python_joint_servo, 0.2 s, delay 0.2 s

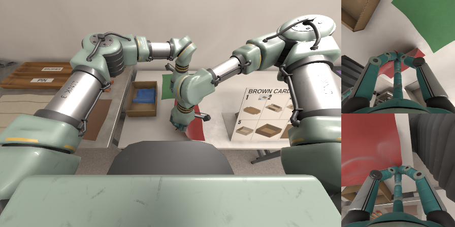R joints 101 19 -111 131 107 -80 -2, 335 -43 946, 1 5 -100, -71 70 3, 1, tips 0 -7 147, 7 5 147, -9 5 147. L joints 94 -1 -105 68 -111 97 23, 544 -43 946, -1 5 -100, 97 -26 -2, 3, tips 0 6 147, 9 -7 147, -10 -7 145. Torso joints 400. Base. Head 0 57. Camera 97 -1 1421, 54 0 -84, 0 -100 0
right.servo_j([1.760, 0.336, -1.940, 2.283, 1.871, -1.392, -0.026])
right.gripper.move(0.001)
right.move_thumb(0.000, -0.007, 0.147)
right.move_index(0.007, 0.005, 0.147)
right.move_middle(-0.009, 0.005, 0.147)
left.servo_j([1.633, -0.010, -1.828, 1.179, -1.945, 1.687, 0.393])
left.gripper.move(0.003)
left.move_thumb(0.000, 0.006, 0.147)
left.move_index(0.009, -0.007, 0.147)
left.move_middle(-0.010, -0.007, 0.145)
torso.move(0.400)
base.move(0.000, 0.000, 0.000)
head.move(-0.002, 0.994)

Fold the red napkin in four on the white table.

right.servo_j([1.850, 0.333, -1.843, 2.267, 2.001, -1.355, -0.074])
right.gripper.move(0.006)
right.move_thumb(0.000, 0.008, 0.138)
right.move_index(-0.012, -0.007, 0.135)
right.move_middle(0.010, -0.006, 0.135)
left.servo_j([1.755, 0.011, -1.859, 1.221, -1.915, 1.798, 0.340])
left.gripper.move(0.001)
left.move_thumb(0.000, -0.011, 0.138)
left.move_index(-0.010, 0.006, 0.135)
left.move_middle(0.003, 0.001, 0.137)
